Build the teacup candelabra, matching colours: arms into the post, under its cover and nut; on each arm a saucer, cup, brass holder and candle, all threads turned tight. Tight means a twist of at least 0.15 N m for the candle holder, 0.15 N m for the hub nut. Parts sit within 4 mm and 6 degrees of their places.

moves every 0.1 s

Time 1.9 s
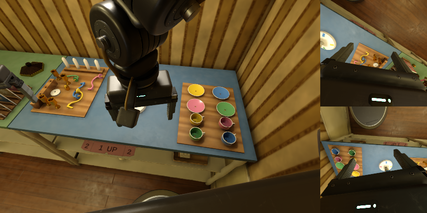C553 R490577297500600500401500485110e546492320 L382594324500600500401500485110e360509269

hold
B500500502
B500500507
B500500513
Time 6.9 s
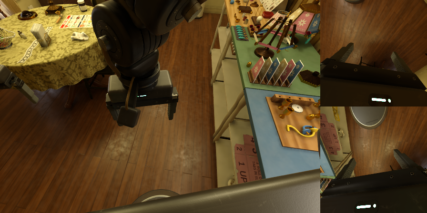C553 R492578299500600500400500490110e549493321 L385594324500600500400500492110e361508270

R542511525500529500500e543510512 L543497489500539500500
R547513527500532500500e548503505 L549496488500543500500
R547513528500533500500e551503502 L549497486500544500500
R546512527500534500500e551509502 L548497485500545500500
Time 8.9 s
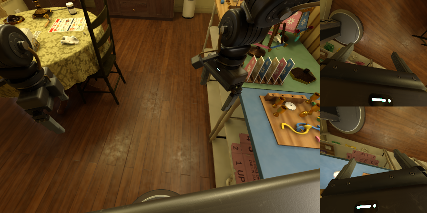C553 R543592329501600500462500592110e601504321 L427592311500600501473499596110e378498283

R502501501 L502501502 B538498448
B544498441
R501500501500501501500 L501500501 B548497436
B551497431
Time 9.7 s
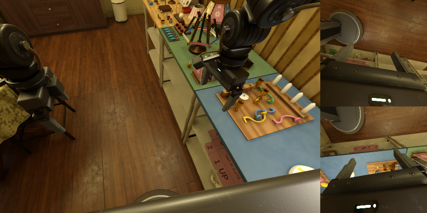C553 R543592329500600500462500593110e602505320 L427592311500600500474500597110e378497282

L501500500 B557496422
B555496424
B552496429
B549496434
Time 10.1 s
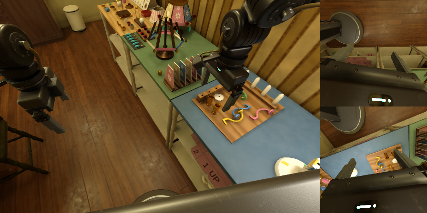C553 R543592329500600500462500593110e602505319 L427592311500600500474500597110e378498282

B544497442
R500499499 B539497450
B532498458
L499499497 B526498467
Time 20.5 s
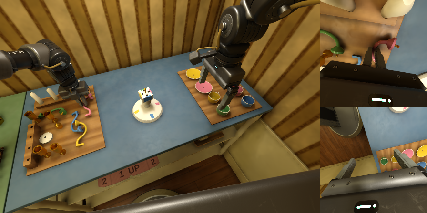C553 R539590330495600499474500596110e601505320 L404646364500600500595500530011e391550311

R459484513495534512460 L520461500501501494500
R454483514493537513460 L535461498502501488500
R452482516491538513460 L543460498502501485500
R453481516489538513460e488505508 L545461498502501484500
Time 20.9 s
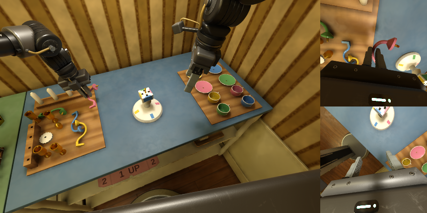C553 R520583337476597495526511596069e597507323 L418630364517599503595483528011e386541308

R454482515488537512460 L546462499503501484500
R453481516486537512500 L547460499503501483500
R454482515484535512500 L546461498503502484500
R453481516482535512500 L546460498503502484500
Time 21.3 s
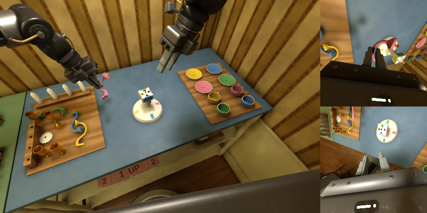C553 R500575344457590493566537565030e591511328 L438614363539592506589461525011e382537305

R454483515480534512500 L546461499503501484500
R453486514479532511500 L545461499502501484500
R457499509484523508500 L538466498502501486500
R463513504489515505500 L530473498502501489500
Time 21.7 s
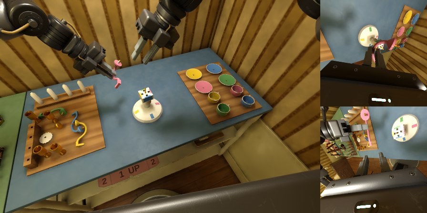C553 R481572349442581491578558523030e582518333 L455599362557582509579443522011e380536304

R471522500495507503500 L516485499
R479523498e484512506 L507494500
R489515498e491506503 L502499500500500499500e500497499
L500500500
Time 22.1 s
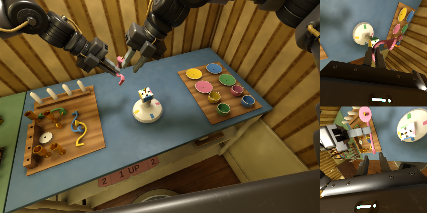C553 R473580348440580490578560518030e575524336 L458596362560580509577440522011e380536303

hold
hold
R494509499500501501500
R488517499499501501500
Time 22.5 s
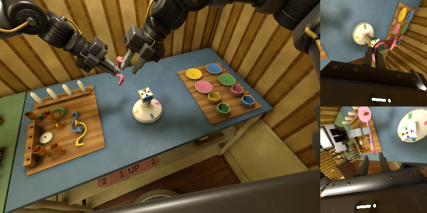C553 R472582348439579491577561518030e575525337 L458596362560580509577440522011e380536304

R485520498499500501500
R486518498
R489514497
R494509498
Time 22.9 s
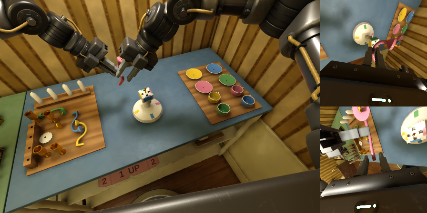C553 R466589347439579490577562517030e570531338 L458596362560580509577440522011e380536303

R497504499
hold
hold
R500500500500500500470
hold
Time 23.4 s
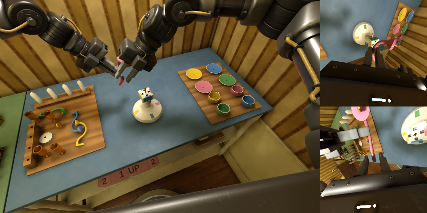C553 R466590347439579490577562517030e569531339 L458596362560580509577440522011e380536303

hold
hold
hold
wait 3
L500500500500500500517
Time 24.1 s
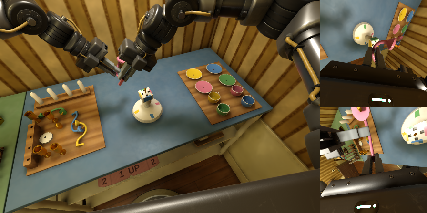C553 R466590347439579490577562517009e569531339 L458596362560580509577440522011e380536303

hold
hold
hold
hold
hold
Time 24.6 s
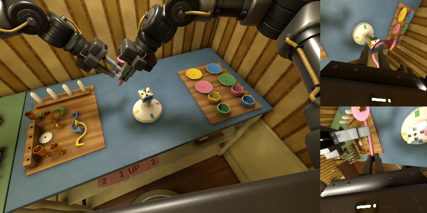C553 R466590347439579490577562517009e569531339 L458596362560580509577440522028e380536303

L495493499
L487482497
L479473493500500501500
R500499499 L474472487500500503500
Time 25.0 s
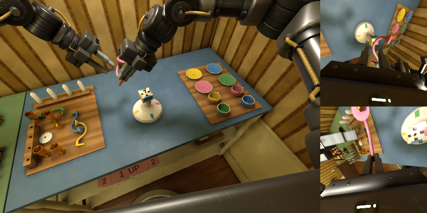C553 R466590347439579490577562517009e569531339 L451588360559580509577440522028e377532301

R508500499498503498500 L474480477499500508500
R522501500494509495500 L477495464498500513500
R535501501491515491500 L480506455497500517500
R544501502489520489500 L480510451496499518500
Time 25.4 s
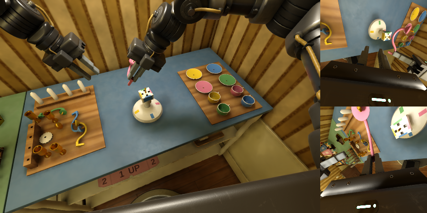C553 R476590347445583492583555499009e574530338 L442587345543590507587457524028e371524293

R548502502488522487500e524488494 L480511451496499518500
R550503501488523487500e524488493 L479511451496500519500e499477489
R548502501490523487500 L479511452496500519500e504470489
R549503502491523487500 L480510451496500519500e508466489
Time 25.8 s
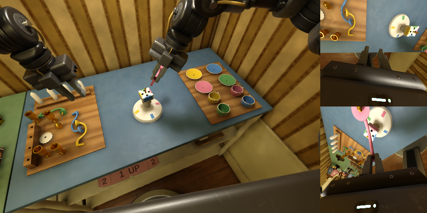C553 R497591348458591494585537462009e584526335 L433591325517598503595482526028e370516288

R544502502492521489500 L482509455497499517500e511469492
R535501501494517491500 L485507463497499514500e512472494
R523501501496511494500 L489505475498500509500e510482497
R510500500499505497500 L495502489498500504500
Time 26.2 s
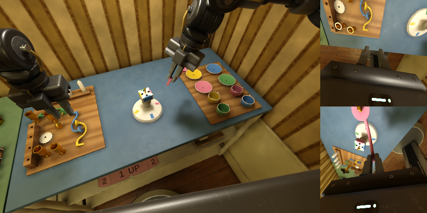C553 R510592349467594495578524442009e591524333 L427594312500600501596499527028e374505285

R501500500
hold
hold
B500500504
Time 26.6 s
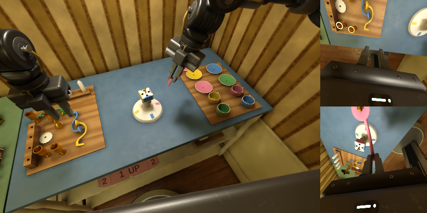C553 R510592348467594495578524441009e591524332 L427594311500600500596500527028e375504285

B500500514
B500500529
L498500499 B500500544
R497499500 L497500499 B500500556
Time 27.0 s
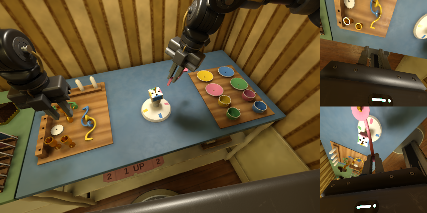C553 R510592348467594495578524442009e593524330 L427594311500600499596500527028e376504288

B500500565
L499500499 B500500570
R499500499 B500500569
B500500568
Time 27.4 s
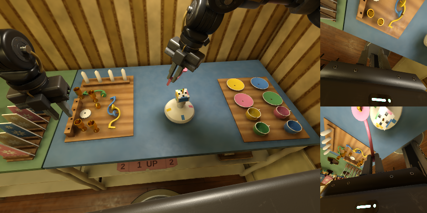C553 R509592348467594495578524442009e593524330 L427594311500600500596500527028e376505288

B500500562
B500500554
B500500540
R502499500 B500500526
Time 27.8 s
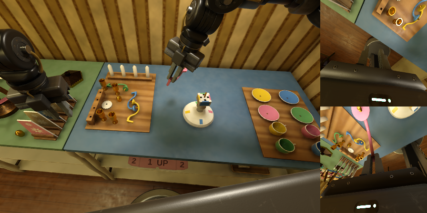C553 R509592348468595495578524442009e592524332 L427594311500600500596500527028e375505286

L502499501 B500500511
R504500500 L503499501
L502500501
hold
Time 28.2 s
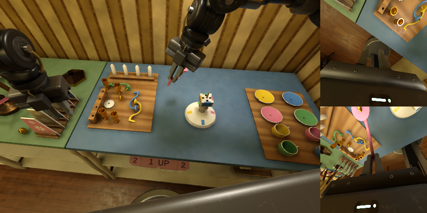C553 R510592348467594495578524442009e591524332 L427594311500600500596500527028e374505285

hold
hold
R515502501498508497500
R533504502496517493500e515492492
